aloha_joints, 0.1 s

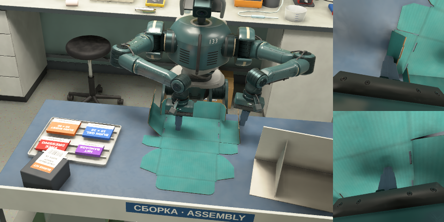R joints 101 21 -99 86 -80 86 -115, 490 -61 15, 0 0 -100, -3 -100 0, 0. L joints 103 45 -93 95 -76 90 -132, 483 196 61, 0 -12 -99, -3 -99 12, 0. Torso joints 262. Base. Camera 1803 -16 1013, -82 -6 -57, -10 99 3
[1.794, 0.793, -1.630, 1.661, -1.331, 1.564, -2.298, 0.00, 1.760, 0.361, -1.726, 1.499, -1.389, 1.502, -1.999, 0.00, 0.262, 0.000, 0.000, 0.000]

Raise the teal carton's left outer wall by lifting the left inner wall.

[1.717, 0.858, -1.600, 1.669, -1.296, 1.461, -2.360, 0.00, 1.744, 0.359, -1.736, 1.495, -1.397, 1.489, -2.002, 0.00, 0.262, 0.000, 0.000, 0.000]
